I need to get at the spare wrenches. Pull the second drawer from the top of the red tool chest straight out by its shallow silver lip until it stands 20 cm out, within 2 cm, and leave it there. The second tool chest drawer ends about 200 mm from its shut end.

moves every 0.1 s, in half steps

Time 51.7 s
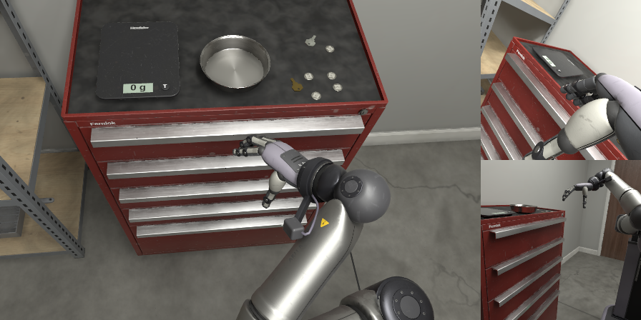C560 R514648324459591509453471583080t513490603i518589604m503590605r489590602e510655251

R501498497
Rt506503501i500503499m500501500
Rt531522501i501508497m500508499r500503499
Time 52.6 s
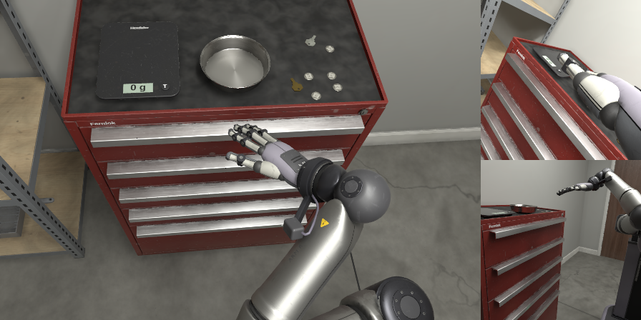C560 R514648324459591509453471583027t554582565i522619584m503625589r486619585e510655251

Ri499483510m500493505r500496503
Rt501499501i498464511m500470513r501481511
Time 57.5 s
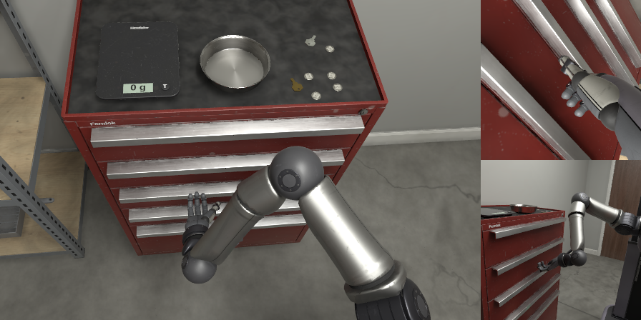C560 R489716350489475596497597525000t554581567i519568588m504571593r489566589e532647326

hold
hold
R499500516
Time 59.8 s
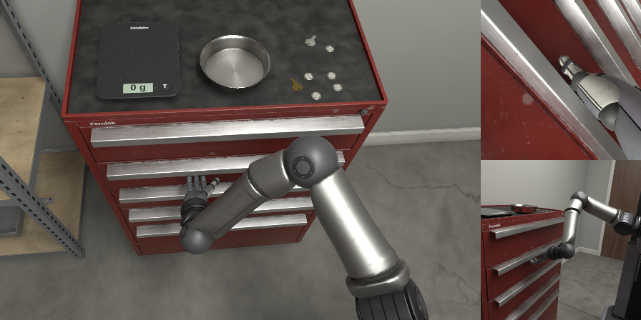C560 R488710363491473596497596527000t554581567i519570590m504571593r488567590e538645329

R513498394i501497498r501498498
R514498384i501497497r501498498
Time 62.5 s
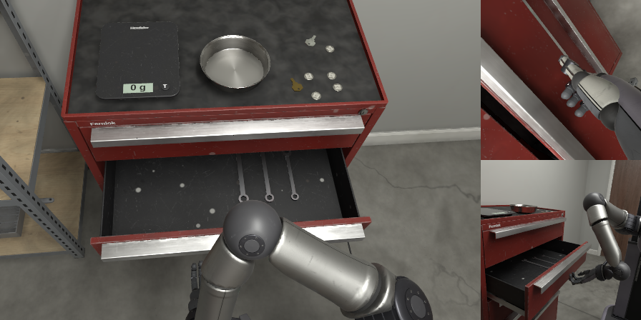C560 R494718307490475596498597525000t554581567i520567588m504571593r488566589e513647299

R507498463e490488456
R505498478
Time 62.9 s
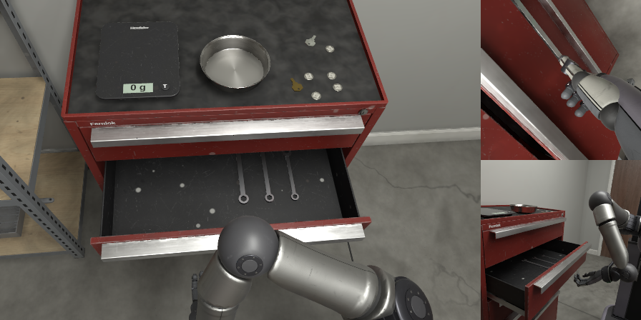C560 R494718302490475596498597525000t554581567i520567588m504571593r488566589e511645293

hold
hold
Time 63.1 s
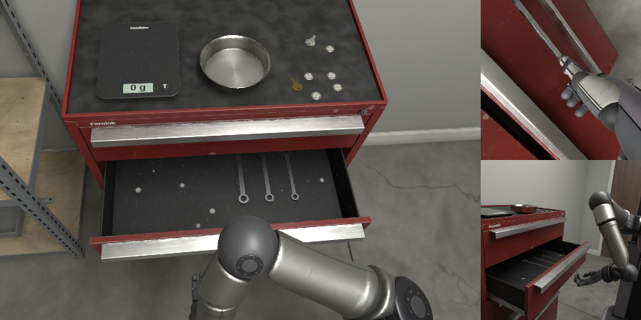C560 R494718302490475596498597524000t554581567i520567588m504571593r488566589e511645293

hold
hold
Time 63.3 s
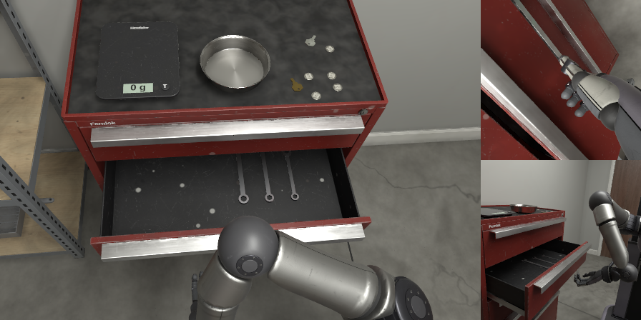C560 R494718302490475596498597524000t554581567i520567588m504571593r488566589e511645293

hold
hold
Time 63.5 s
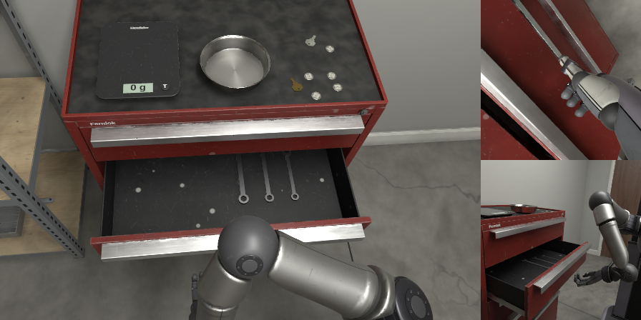C560 R494718302490475596498597524000t554581567i520567588m504571593r488566589e511645293

hold
hold
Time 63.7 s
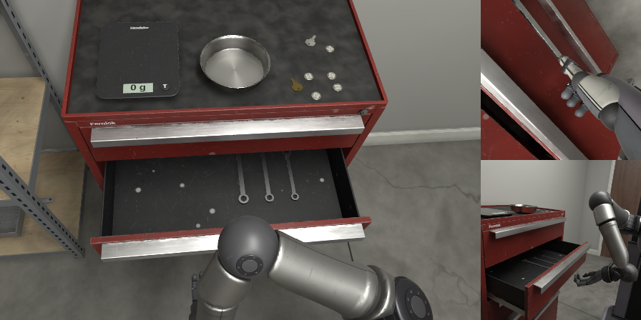C560 R494718302490475596498597524000t554581567i520567588m504571593r488566589e511645293

done
